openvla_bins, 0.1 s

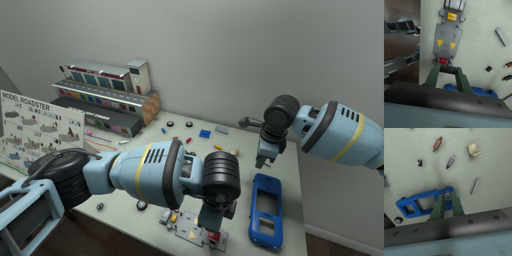R 226 113 573, 0 74 67, 37 -63 69, 18. L 54 243 460, 0 74 68, 38 -63 68, 37. Base. Head 0 42. Camera 575, 0 -74 -67

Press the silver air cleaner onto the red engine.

128 128 128 128 128 128 0 128 128 128 128 128 128 0 121 119 128 128 128
